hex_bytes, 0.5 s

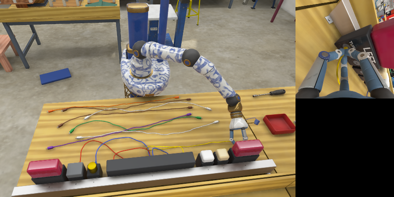R 516 903 544, 12 53 -84, -83 -40 -38, 2, tips 0 -7 145, 4 2 145, -15 6 146. Base. Camera 962, 2 72 70, 100 -2 0

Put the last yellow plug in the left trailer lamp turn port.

8167FD821800800800C7D80083E7C47BD7D279C8557DA79F7FE800802
